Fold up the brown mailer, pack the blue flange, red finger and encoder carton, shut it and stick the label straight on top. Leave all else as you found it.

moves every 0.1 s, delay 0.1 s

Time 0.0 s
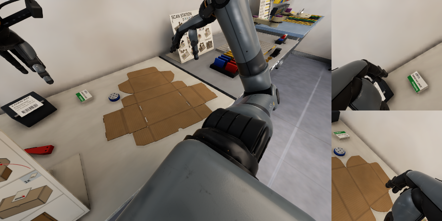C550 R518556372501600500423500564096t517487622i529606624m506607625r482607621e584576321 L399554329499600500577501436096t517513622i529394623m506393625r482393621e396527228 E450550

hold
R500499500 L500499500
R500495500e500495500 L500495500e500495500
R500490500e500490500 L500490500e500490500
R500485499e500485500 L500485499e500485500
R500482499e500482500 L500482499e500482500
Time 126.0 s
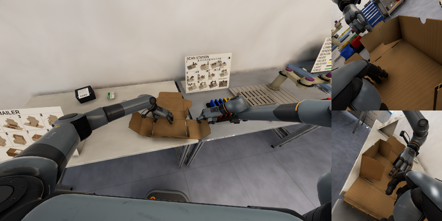C550 R561653350489599502402489517029t516515608i527577609m506544575r487540567e608553285 L493668363503600501400503504096t516513621i529395624m506397624r482393621e417590302 E504550

R525521499500500504500
R526526500500500505500
R518528500501500507500t501500500
R504526500501500506500e494524503
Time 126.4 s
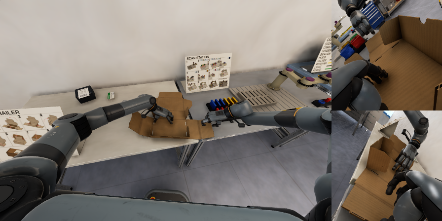C550 R570661349484599502403484516029t516516607i527577609m506544575r487540567e609561284 L494668363503600501400503504096t516513621i529395624m506397624r482393621e417590302 E504550

R490519502501500504500
R482508503t501500500
R480498503
R483488502501500499500
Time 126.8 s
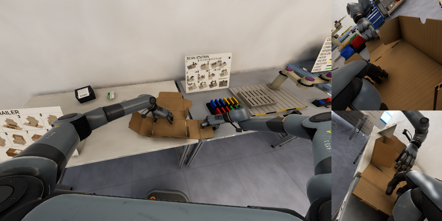C550 R568669349477597504404477515029t517516608i527577609m506544575r487540567e606568285 L494668363504600501400504504096t516513621i529395624m506397624r482393621e417590302 E504550

R489481502502499498500
R492480501501499498500
R495485501501499498500
R498491502
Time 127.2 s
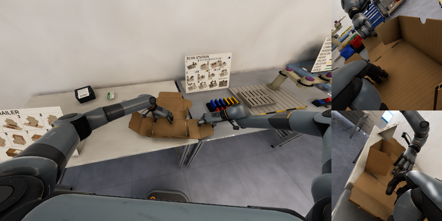C550 R562661349479598506403479514029t517515608i527577609m506544575r487540567e608562284 L493668363504600501400503504096t516513621i529395624m506397624r482393621e417590302 E504550

hold
hold
hold
R499500502500500500500i500495500
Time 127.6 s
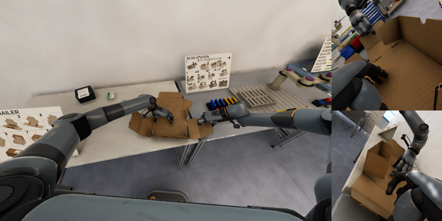C550 R562659349480598506403480513029t517515608i527577609m506544575r487540567e609559284 L493668363503600501400503504096t516513621i529395624m506397624r482393621e417590302 E504550

R498498502501500499500
R497496502502500498500i500495500
R496494502503500497500i500495500
R495493501504500497500i500495500
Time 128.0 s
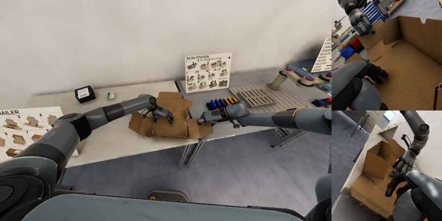C550 R561657349482598508403481513026t517515608i526572609m506544575r487540567e609558283 L493668363504600501400503504096t516513621i529395624m506397624r482393621e417590302 E504550

R495493502504500497500i500495500
R496495502503500497500i500495500
R496496502503501496500i500495500
R496497502503501496500i500495500
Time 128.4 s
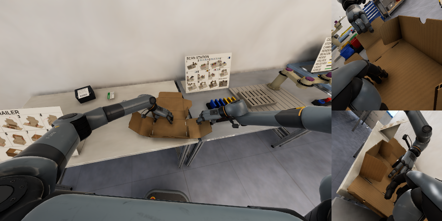C550 R559654349486598514402485512023t517515608i526566609m506544575r487540567e611555281 L493668363503600501400503504096t516513621i529395624m506397624r482393621e417590302 E504550

R496497502503500497500i500495500
R498498502502500497500i500495500
R498498502501500497500i500495500
R499499501501501497500i500495500
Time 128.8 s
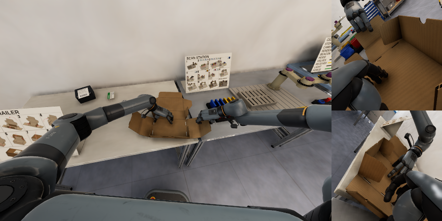C550 R558653349492598518401489512020t518515608i525559609m506544575r487540567e611552281 L493668363503600501400503504096t516513621i529395624m506397624r482393621e417590302 E504550

R500500501501501497500i500495500
R501500501501500498500i500495500
R500499501501500498500t500501500i500500499
R498497501500500497500t500504499i500499498m500500499r500500499
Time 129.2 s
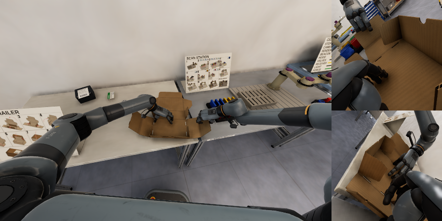C550 R558652349496598520401493513017t517515608i524553609m506544575r487540567e612550280 L493668363503600501400503504096t516513621i529395624m506397624r482393621e417590302 E504550

R496495502500501497500t500507499i500496497m500500497r500500497
R492490503500501496500t500509498i499493496
R487486502500501494500m500500497r500500497
R483484503499501493500t500508498i499494498m500500497r500500497
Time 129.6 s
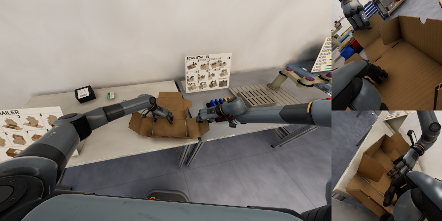C550 R556649349501598521401498514009t518522607i524549606m506544573r487540564e611546281 L493668363503600501400503504096t516513621i529395624m506397624r482393621e417590302 E504550

R481485503498501493500t501507499i500495500m500500497r500500497
R480487503499501493500t501506499i500495499m500500497r500500497
R479489503499502493500t500507498i499494497m500500497r500500497
R478490504499502494500t500507498m500500497
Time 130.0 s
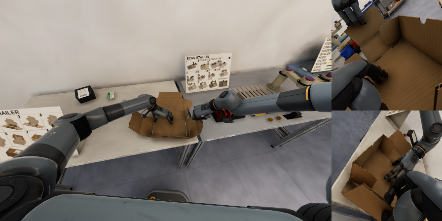C550 R548642350511597520402508516000t518529607i524545606m506544569r487540561e604536286 L494668363504600501400503504096t516513621i529395624m506397624r482393621e417590302 E504550

R477492504499501494500t500507497m500500497r500501498
R476494504499501494500i499493495m500500497
R477496504499501494500r500501499
R482497503499501495500m500501498r500501499
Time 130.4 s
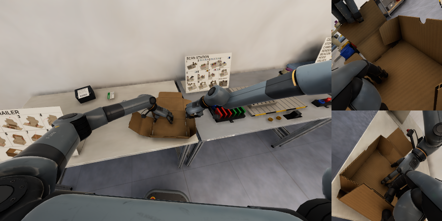C550 R538639350520596518403517518000t518531607i524545607m506544565r487541558e592527293 L493668363503600501400503504096t516513621i529395624m506397624r482393621e417590302 E504550

R488498503499501497500
R494499503
R499500502500500499500
R500500502
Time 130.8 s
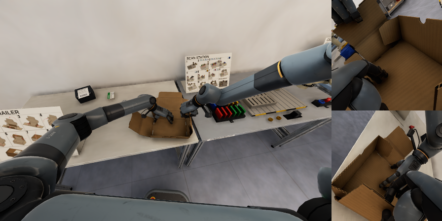C550 R533638350525595516404522519000t518531607i524545607m506545563r487542557e584523296 L494668363503600501400503504096t516513622i529395624m506397624r482393621e417590302 E504550

Rt501506497i500492493r500501499
R500501502t500504498i499494495
R503501502500499502500t500501499i500498498r500500501
R507501502500499504500t500499500i500501500r500499501
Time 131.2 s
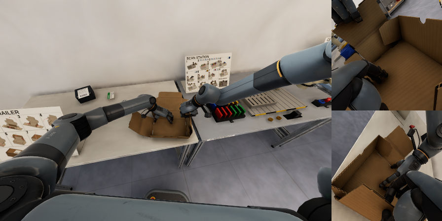C550 R533638351526595517404523519000t518531607i524545607m506545563r486543556e583522296 L493668363503600501400503504096t516513622i529395624m506397624r482393621e417590302 E504550

R512502502500499506500i500501501
R516504502500498508500t500498500i500502501
R518505501500498509500t500497500i500502501
R519506501500498509500t500494500i501507501m500499502r500500501
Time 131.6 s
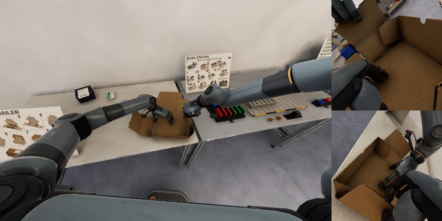C550 R537638351517597518402514517000t518529607i524547608m506545563r487542557e593528292 L494668363503600501400503504096t516513622i529395624m506397624r482393621e417590302 E504550

R520507500499498510500t500490501i502517501m500499505r500499505
R520507500498498510500t500487499i502521501m500500506r500499505
R520509501498499510500t500482506i502522501m500500506r500499506
R519510501498499510500t500489506i501514500m500500506r500499505
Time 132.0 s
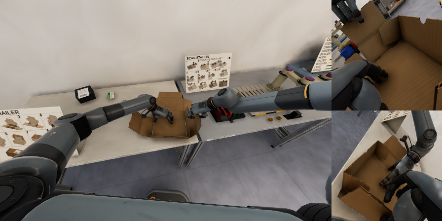C550 R545640350503598518401500514019t517519608i525563609m506544568r487541561e606538285 L493668363503600501400503504096t516513622i529395624m506397624r482393621e417590302 E504550

R519512500497499510500t500495505m500499505
R517512501497499509500t499500503r500500502
R513510501497499507500t500501502
R508507501498499505500t500502499
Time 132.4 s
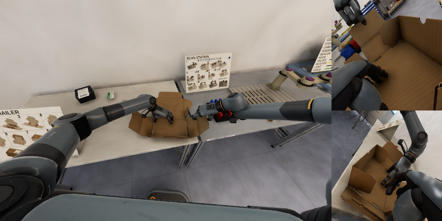C550 R552644350488598515402486513036t517508614i527577609m506544574r487540566e611548281 L493668363503600501400503504096t516513622i529395624m506397624r482393621e417590302 E504550

R504505502t500503496
Rt500504495
Rt500504496
Rt500503497
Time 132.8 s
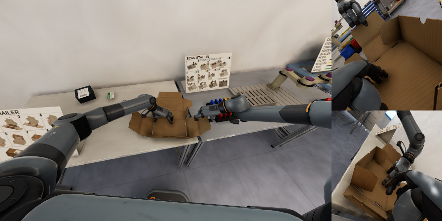C550 R555646349484598513402482512032t517512611i527577609m506543574r487540567e611550280 L493668363503600501400503504096t516513622i529395624m506397624r482393621e417590302 E504550

hold
Rt500500499
R503496501t500504499i500495500 L499510497i500499499m500496500
R508488501 L499508496t501501500i500497499m500494500r500498499
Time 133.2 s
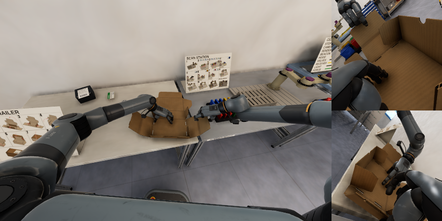C550 R555646349484598513402482512029t517514609i527577609m506543574r487540567e611550280 L493668363503600501400503504096t516513622i529395624m506397624r482393621e417590302 E504550

R510482508498500499500t500504499i500495500e497485502 L499505495t501503499i501495498m500492499r500496498
R510479518497499498500t500504499i500496500 L499500494t501504498i501494497
R504484531496498497500t500504500 L498496495499501500500t502504498m500495498
R497493542494498495500 L498492496500501500500m500498499
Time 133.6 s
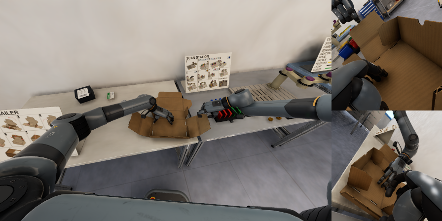C550 R558638353485598511402484512022t517519608i526571609m506543574r487540567e610545281 L493668361502600500400502504096t516516620i529392623m506390623r482390620e415590301 E504550

R489499546495498494500t500503500 L501491495500501501500t501500500m500500499
R483504542497498494500t500501499i500497499e462521534 L503492492500500502500t500499500m500501500
R477510534501499495500t500501500i500499500e469523524 L506494488501500504500
R470515526504500495500t500501500i500498500e471518519 L509496483502500505500
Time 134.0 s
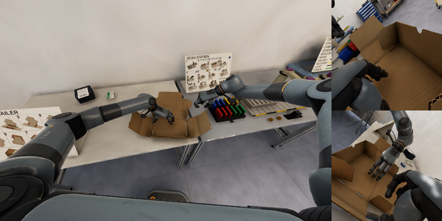C550 R555637370492600503401492509017t517523607i526569609m506543574r487540567e596550295 L494664358501600500400501505096t517517620i529393623m506389622r482389619e413588300 E504550

R467518521506500495500i500501500 L511498480502500506500
R466519518507500495500i500501500 L510499481502500506500
R472520514506501496500 L508503485501500505500
R483520509504501498500 L505508491
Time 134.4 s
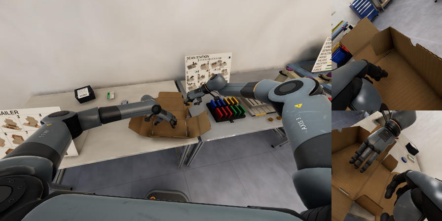C550 R542644381499600510400498508016t518524607i526568609m506543574r487540567e583558302 L497663351492600503400492505096t517517619i529394623m506389622r482389619e411586300 E504550

R492517504503500499500 L503511495500501501500
R498512501 L502510498
R500506500 L500506500
R500503499
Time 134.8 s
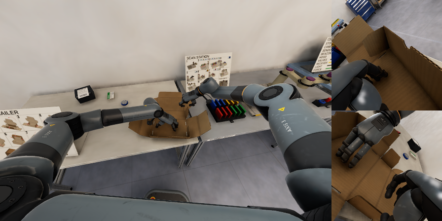C550 R537651384502599514400500509016t518524607i526569609m506543574r487540567e578563304 L499666348490599504401490505096t517517619i529394623m506390622r482389619e413587300 E504550

Li501495497m500498501
Li501495496
Li501494496
Li500498498
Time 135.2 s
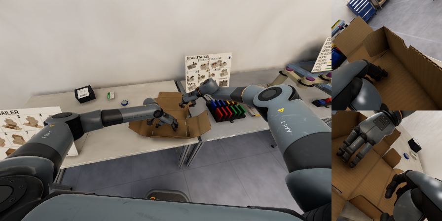C550 R537652384501599514400500509016t518524607i526569609m506543574r487540567e579564304 L499667349491600504401491505096t517517619i529391622m506390622r482389619e412588300 E504550

hold
R501500500 Li500501501m500498500
Li500501501
Li500501501m500497500
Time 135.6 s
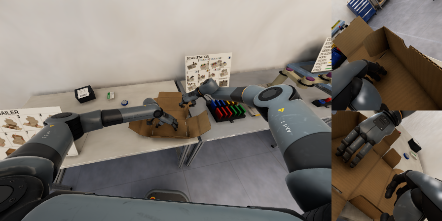C550 R537652384501599514400500509016t518524607i526569609m506543574r487540567e579563304 L499667349492600504401491505096t517517619i530389620m506390622r482389619e412588300 E504550

R500500501 Lm500497501
hold
R500502501
R501506501
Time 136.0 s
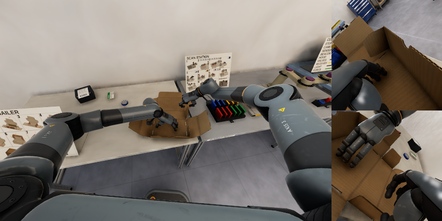C550 R537652384502599514400500509016t518524607i526569609m506543574r487540567e579563304 L499666349492600504401492505096t517517619i530390621m506390623r482389619e412588300 E504550

R501510501 L500506500
R502515501 L500507500m500496499
R503518501 L500508500
R502517501500499501500 L500508500
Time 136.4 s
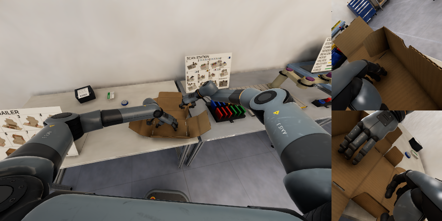C550 R538656384502599514400500509016t518524607i526569609m506543574r487540567e578567304 L499667349492600504400492505096t517517619i530390621m506390623r482389619e412588300 E504550

R501512501 L500508500
hold
R501502501
Lm500495500
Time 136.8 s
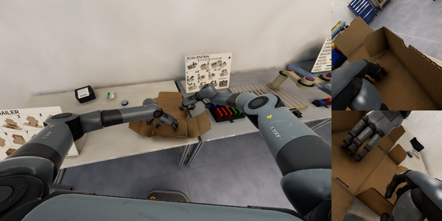C550 R538660384501599514400499508016t518524607i526569609m506543574r487540567e576572304 L499667349493600504400492506096t517517619i530390621m506390622r482389619e413588300 E504550

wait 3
R501502502
Lm500494500
R501502502499500500500
hold
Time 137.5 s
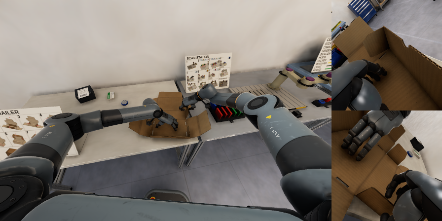C550 R538660384501599514400500508016t518524607i526569609m506543574r487540567e576572304 L499667349493600504400493505096t517517619i530390621m506388622r482389619e412588300 E504550

Lm500495501
R501501501
Rt500505500i500495500
hold
Ri500495500 Lm500496499
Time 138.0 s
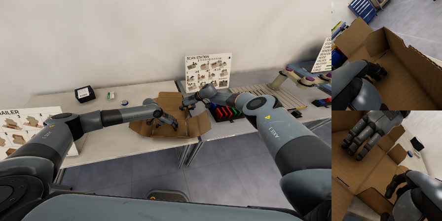C550 R538660384501599514400500508012t518526608i526566609m506543574r487540567e575573304 L499667349493600505400493505096t517517619i530390621m506389623r482389619e412588300 E504550

Ri500495500
Rt500501500i500495500
Rt500502500i500495500
Rt500503500i500495500
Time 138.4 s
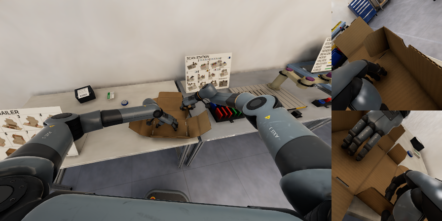C550 R538660384501599514400500508006t518529608i525560609m506543574r487540567e575573304 L499667349493600504400493505096t517517619i530390621m506388622r482389619e412588300 E504550

Rt500503500i500495500
Rt500504500i500495500
Rt500504500i500495500
Rt500504500i500496500
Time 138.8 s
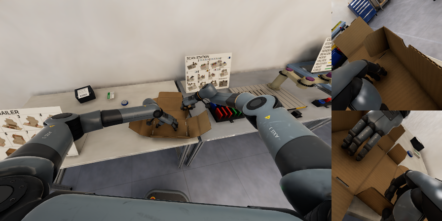C550 R538660384501599514400500508000t518533608i525554609m506543574r487540567e575573304 L499667349493600504400493505096t517517619i530390621m506388622r482389619e412588300 E504550

Rt500500499i500500499
Rt500503498i500498498m500500499r500500499
Rt501507496i500494495m500500497r500500497 Lm500497500
Rt501509496i499492495
Rm500500497r500500497
Rt501510496i499492496m500500497r500500497 Lm500499501
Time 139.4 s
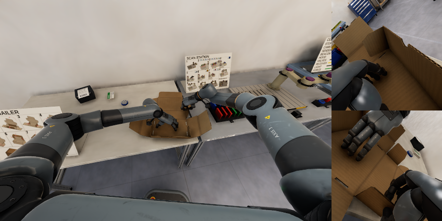C550 R538660384501599514400500508000t518535607i524551607m506544573r487540564e575573303 L499667349493600504400493505096t517517619i530390621m506387622r482389619e413588300 E504550

Rm500500497r500500497
Rm500500497r500500497 Lm500500501
Rm500500497r500500497
Lm500501502
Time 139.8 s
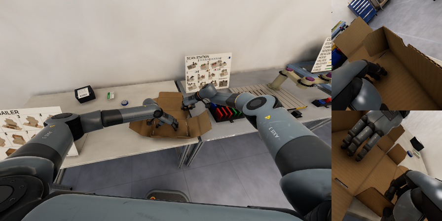C550 R538660384501599513400500508000t517535607i524550608m506545570r487540560e575573304 L499667349493600504400493505096t517517619i530390621m506387622r482389619e413588300 E504550

R500500499m500500497r500501498
R499498496501500500500 Lm500501502
R498495491502500500500 Lm500501501
R498492485503500500500m500500497r500501499
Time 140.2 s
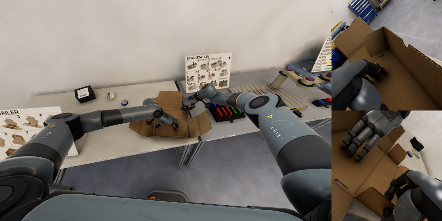C550 R538660383501599514400500508000t517535607i524550608m506546567r487541558e577571303 L499667349493600504400493506096t517517619i530390621m506387623r482389619e413588300 E504550

R497491480503499500500 Lm500502501
R497492477504499500500
R497494475504499500500 L498507500500499504500
R498497474504499500500 Lm500503502
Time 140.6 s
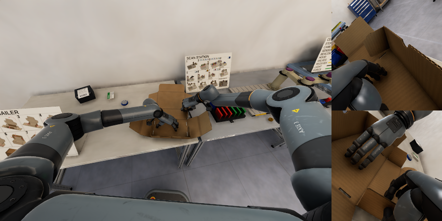C550 R537656376502598520400500509000t516536607i524551609m506546565r487542557e587561300 L499667348493600504400493506096t517517619i530390621m506387622r482389619e412588300 E504550

R498501474504499500500 Lm500503502
R498505474504499500500i499491493m500499499r500501499
R498508475503499500500 Lm500504502
R498511477503499500500
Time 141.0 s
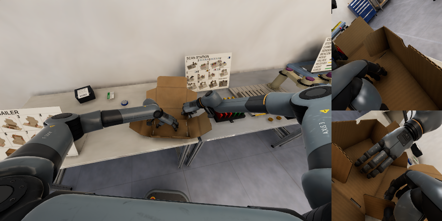C550 R536655367502596527400500509000t516536607i524551609m506546564r486542557e597557295 L499667349493600505400493506096t517517619i530390621m506387622r482389619e412588300 E504550

R497513480503499500500
R498514483503499500500 Lm500504502
R498512486
R498510490501499500500 Lm500505502
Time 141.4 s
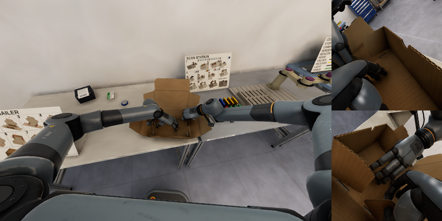C550 R536658359502594533400499509000t516535607i524551609m506545563r486543556e602560290 L499667349493600505400493505096t517517619i530390621m506388622r482389619e412588300 E504550

R498508494
Rt504509496
hold
L497508501m500505502
Lt500501499i500499499m500505501r500499499
L497503501t500507497i501494496m500498498r499493496
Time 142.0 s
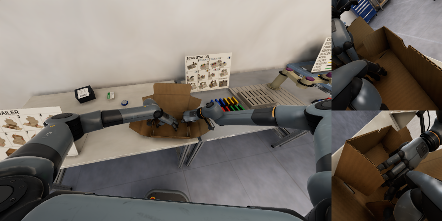C550 R535660357502594535400499508000t516535607i524550609m506545562r486543556e604561289 L500667349493600505400493506096t517517619i530390621m506388622r482389619e412588300 E504550

L497496500t500513495i501488492m500493494r499488492e499492504
L497481499t500515491i501487491m500484487r498486489
L498465498t500512491i501488491
L498459496m500491493r499493494
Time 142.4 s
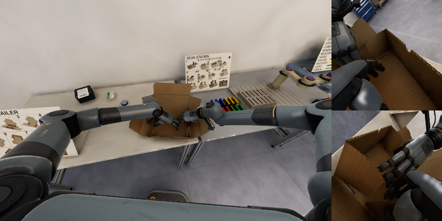C550 R535660356502594535400499508000t516535607i524550608m506545562r486543556e604561288 L498659347490599504401490505096t517530613i531376611m506374611r480375608e409583301 E504550

L498458496m500497498
L497463496499495500500t500502498
L495470498500489498500
L493481498500482496500t500501499
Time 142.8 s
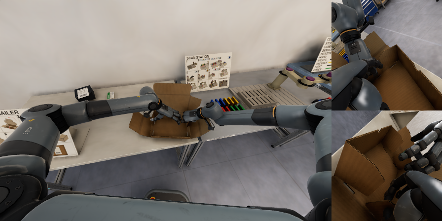C550 R535660356502594535400499508000t516535607i524550608m506545562r486543556e603561288 L497644346490599504400490499096t517535608i532372608m506371609r480371606e405578300 E504550

L490490498501475494500
L488497498501470493500
L487501498501467492500
L487503497502466493500
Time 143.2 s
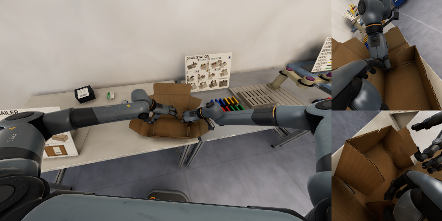C550 R535660356502594535400499508000t516535607i524550608m506545562r486543556e604561288 L493640345498600503408500461096t517535607i532372608m506371609r480371606e396578293 E504550

L487504496503466494500
L487506495504466495500
L488507493504465496500
L488508492505465497500
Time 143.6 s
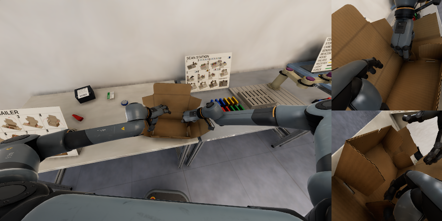C550 R535660356502594535400499508000t516535607i524550608m506545562r486543556e604561288 L488641343505600509440510421096t517535607i532372608m506371609r480371606e390589279 E504550

L488508491506465498500
Rt504510496 L488509491506465499500e518533480
L489510491505466499500
L491514493504473500500
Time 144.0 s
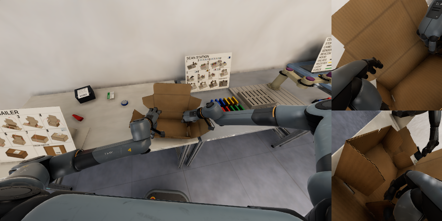C550 R535660356502594535400499508000t516535607i524550608m506545562r486543556e604561288 L482644339502598519489519403096t517535607i532372608m506371609r480371606e395605268 E504550

L494519496502482501500
L497519499501491501500
L499516500
L500510501500499500500
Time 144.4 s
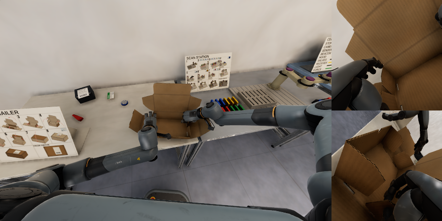C550 R535660356502594535400499508000t517535607i524550608m506545562r486543556e603561288 L480651338497597522511523403096t517535607i532372608m506371609r480371606e402613264 E504550

L500504501
hold
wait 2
L500502502
L500503505
